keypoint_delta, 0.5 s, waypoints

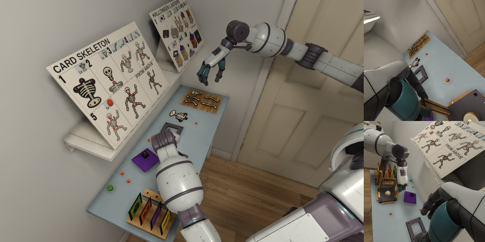R 167 536 871, 1 100 -1, -92 0 -39, 45, tips 21 25 153, 30 90 155, 6 91 154. L -36 804 617, -20 98 7, -32 1 -95, 4, tips 21 -39 153, 25 -72 155, 9 -55 79. Base. Camera 958, 2 69 73, 100 -3 0

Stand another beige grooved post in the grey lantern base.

R500500500504499501496499498t500500500m500500500 L502504506501499504497499495t503487496i501513496m500499499 B500500500
